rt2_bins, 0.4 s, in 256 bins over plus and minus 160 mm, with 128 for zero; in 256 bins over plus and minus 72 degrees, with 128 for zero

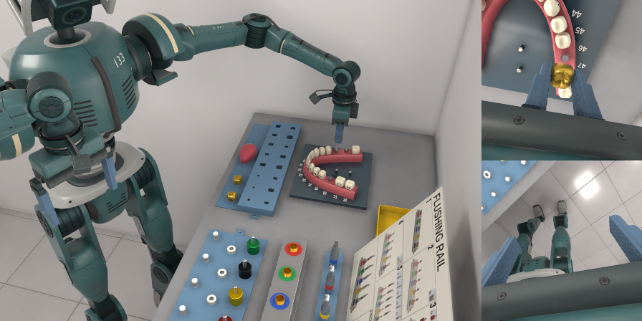R 358 -212 370, 0 0 -100, 0 -100 0, 110. L 416 579 105, 0 0 -100, -44 90 0, 25. Base. Camera 982 -467 923, -54 58 -62, 74 67 -3

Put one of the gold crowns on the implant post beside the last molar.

0 128 128 128 128 128 128 0 140 143 111 128 128 149 254 128 128 128
